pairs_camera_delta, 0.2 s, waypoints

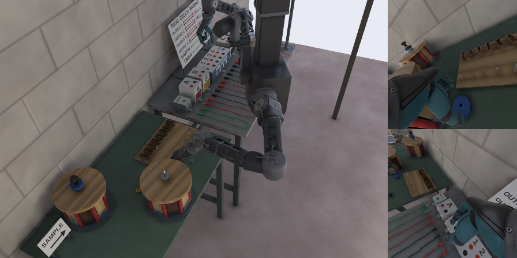R 86 -500 2034, 46 77 44, -89 41 21, 13, tips 15 27 125, 15 66 126, 6 43 74, -10 40 66. L -60 178 1757, 6 70 71, 100 -8 -1, 70, tips 15 -4 125, 24 -90 125, 6 -90 125, -10 -41 66. Base. Camera 1434, -6 -70 -71

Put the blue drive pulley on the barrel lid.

R: position x=+0 y=+1 z=+0 rotation rx=+0.1 ry=+0.0 rz=+0.1 grip=+1 thumb thumb_x=+0 thumb_y=-1 thumb_z=+0 index index_x=+0 index_y=+0 index_z=+0 middle middle_x=+0 middle_y=+0 middle_z=-1 ring ring_x=+0 ring_y=+0 ring_z=+0 | L: position x=+1 y=+11 z=+10 rotation rx=+0.0 ry=-0.1 rz=+0.1 thumb thumb_x=+0 thumb_y=+0 thumb_z=+0 index index_x=+0 index_y=+0 index_z=+0 middle middle_x=+0 middle_y=+0 middle_z=+0 ring ring_x=+0 ring_y=+0 ring_z=-1
